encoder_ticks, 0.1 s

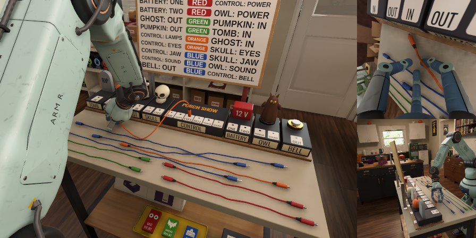R joints -13 30 105 66 35 60, 484 262 23, 14 60 -79, -19 -76 -62, 21, tips 0 -18 147, 16 9 146, -16 10 146. Torso joints 200. Base. Camera -41 -224 491, 77 30 -56, 36 -93 0
1900,2393,3244,2799,2445,2734,21,0,-18,147,16,9,146,-16,10,146,200,0,0,2048

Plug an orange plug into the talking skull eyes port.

1900,2393,3244,2799,2445,2734,22,0,-19,146,17,10,147,-17,10,146,200,0,0,2048
